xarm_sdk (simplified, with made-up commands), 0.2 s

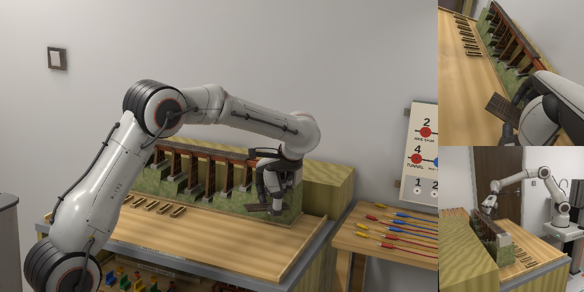R 684 -158 945, -1 0 -100, 75 66 0, 26, tips 24 33 155, 24 99 157, 9 62 95, -14 59 84, -30 57 76. Base. Camera -714 -717 1597, 85 43 -30, 46 -89 3
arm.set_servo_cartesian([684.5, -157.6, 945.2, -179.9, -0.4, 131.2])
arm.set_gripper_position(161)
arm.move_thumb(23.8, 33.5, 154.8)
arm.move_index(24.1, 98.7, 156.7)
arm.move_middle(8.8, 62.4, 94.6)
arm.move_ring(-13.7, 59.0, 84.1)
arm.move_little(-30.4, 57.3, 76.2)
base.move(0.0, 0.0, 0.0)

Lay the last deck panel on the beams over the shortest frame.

arm.set_servo_cartesian([693.5, -125.3, 980.0, -179.7, 0.0, 122.3])
arm.set_gripper_position(68)
arm.move_thumb(24.1, 37.0, 154.0)
arm.move_index(24.6, 95.1, 155.8)
arm.move_middle(8.8, 62.7, 94.9)
arm.move_ring(-13.9, 59.2, 83.8)
arm.move_little(-29.8, 57.3, 76.1)
base.move(0.0, -0.1, 0.0)
